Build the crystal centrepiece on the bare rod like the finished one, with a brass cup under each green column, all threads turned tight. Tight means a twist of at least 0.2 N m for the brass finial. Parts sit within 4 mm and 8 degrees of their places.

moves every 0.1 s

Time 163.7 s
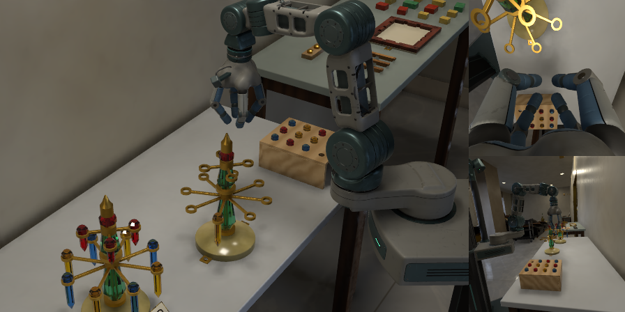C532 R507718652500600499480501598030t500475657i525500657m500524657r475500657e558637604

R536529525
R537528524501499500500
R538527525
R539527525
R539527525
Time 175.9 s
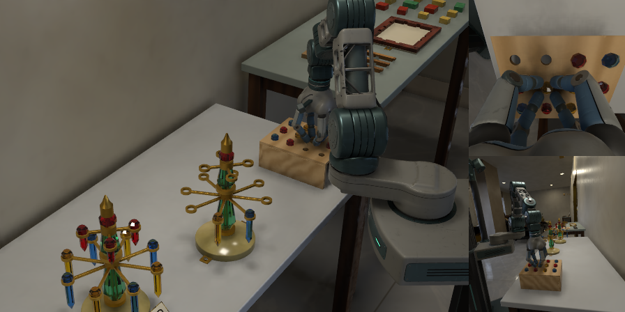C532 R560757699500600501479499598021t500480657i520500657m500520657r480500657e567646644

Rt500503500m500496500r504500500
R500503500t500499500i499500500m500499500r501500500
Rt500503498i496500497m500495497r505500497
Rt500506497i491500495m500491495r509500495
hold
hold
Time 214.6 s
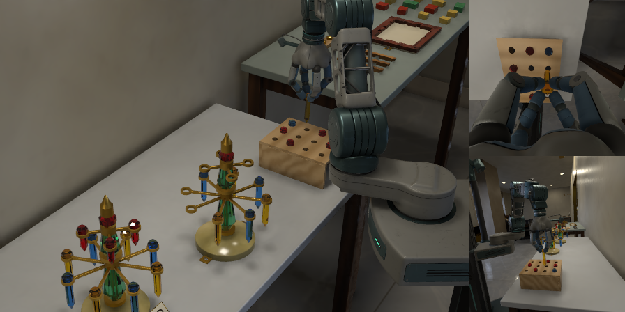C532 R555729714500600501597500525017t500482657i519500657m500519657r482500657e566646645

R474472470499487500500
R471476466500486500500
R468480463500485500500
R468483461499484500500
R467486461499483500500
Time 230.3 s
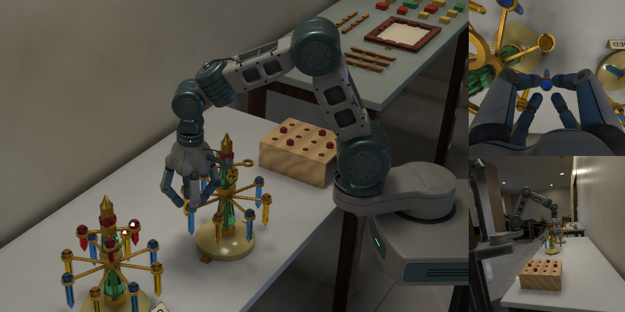C532 R479739596499600501403499476030t500476657i524500657m500524657r476500657e543641590

R502465500
R504454500t500499500
R509449499
R514449499e524493495
R521451499500499499500e526493494
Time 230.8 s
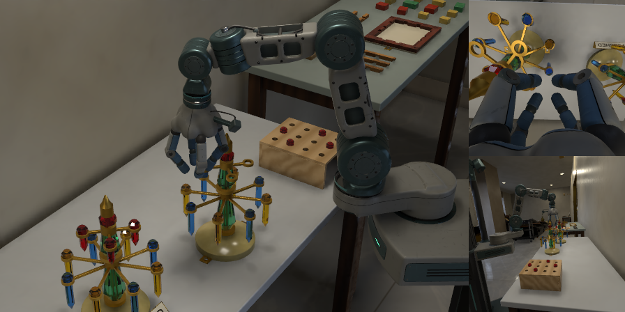C532 R483715596499600501403499476031t500475657i525500657m500525657r475500657e553637589

R527455500500498499500
R534460503499498499500
R540467506499497499500
R545477510500497499500
R548486516500497499500
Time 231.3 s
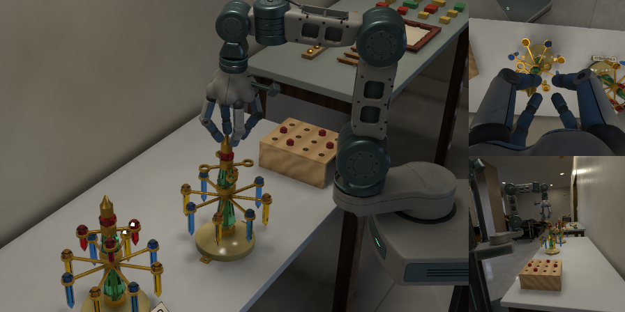C532 R504697599498600501404499471031t500475657i525500657m500525657r475500657e573634587

R547497523500497498500
R544507529500497498500
R537516534500496499500
R532521538500496499500
R527524541500497498500
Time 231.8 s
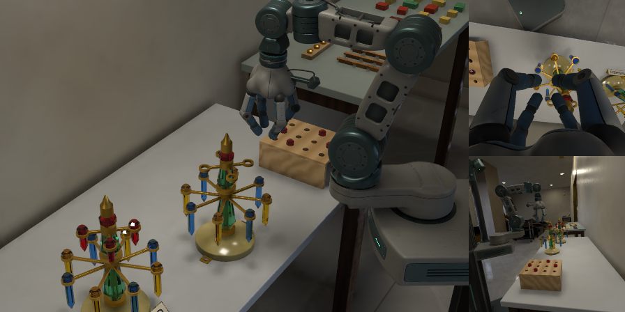C532 R524703617499600500406499465031t500475657i525500657m500525657r475500657e590638586

R521526542500497499500
R517527543500496499500
R514527543500496499500
R511528544500496500500
R509528545501496500500
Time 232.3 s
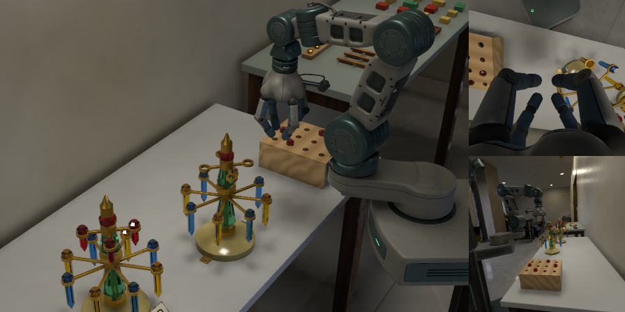C532 R532718640500600499409499458031t500475657i525500657m500525657r475500657e586637593

R508528546501497500500
R506528545501497500500
R505528546501496500500
R505527546501496500500
R505526546501497500500
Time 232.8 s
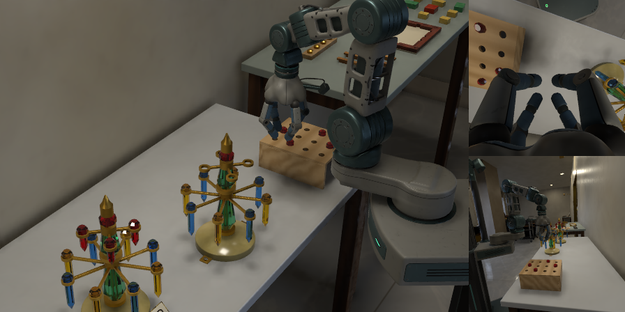C532 R535733664501600499412500452031t500475657i525500657m500525657r475500657e576635613

R506526547501497501500
R508525547501497501500
R509524547501497500500
R511522543501498500500
R512519538501498500500
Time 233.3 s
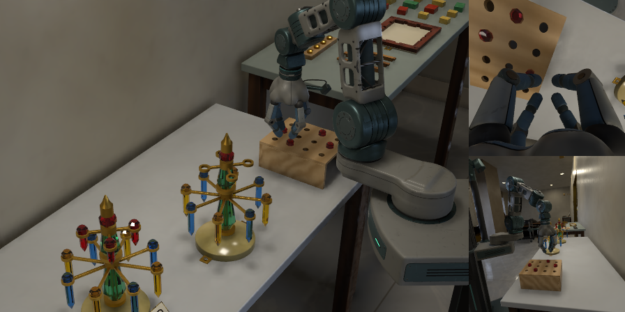C532 R540745688501600499415500448031t500475657i525500657m500525657r475500657e569637637

R512513529
R509508518
R504504508
hold
hold
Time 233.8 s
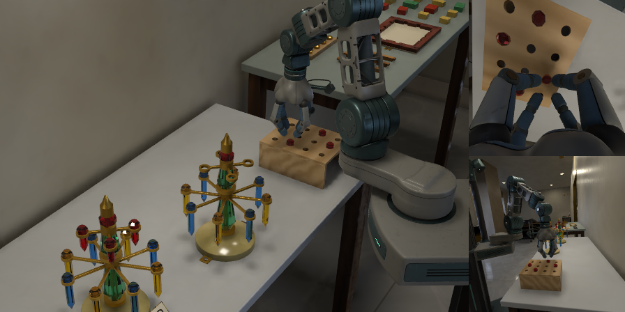C532 R543749695500600500415500447031t500475657i525500657m500525657r475500657e569639645

hold
R500506500
R500513500
R500517500
R500517500t500503500i496500500m500495500r504500500
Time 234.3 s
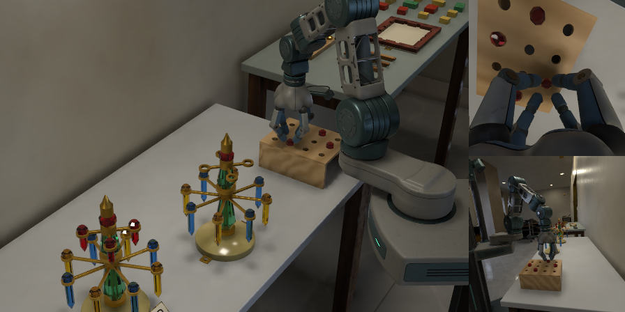C532 R543754695501600500415500447031t500475657i525500657m500525657r475500657e568640647

R500515500
R500512500t500503500i496500500r504500500
R500507500t500503500i496500500m500495500r505500500
R500504499t500503501i496500501
R500504500500500500500t500503500i496500500m500496500r504500500
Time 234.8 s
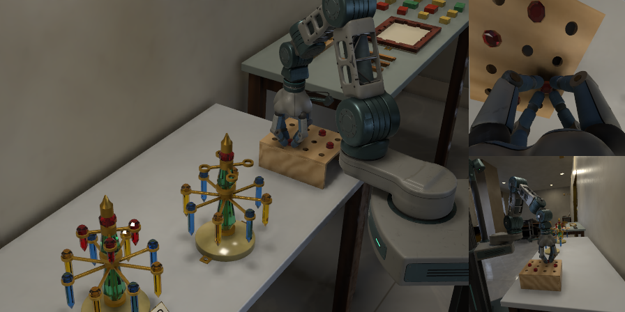C532 R543757695500600500415500447021t500479657i520500657m500519657r480500657e566641650

Rt500504500i501500500m500501500r499500500
R500504500t500502499i496500498m500496498r504500498
Rt500504498i491500496m500491496r509500496
Ri490500496m500490496r510500496
Rt500504498
R501501500
R501491500r508500496
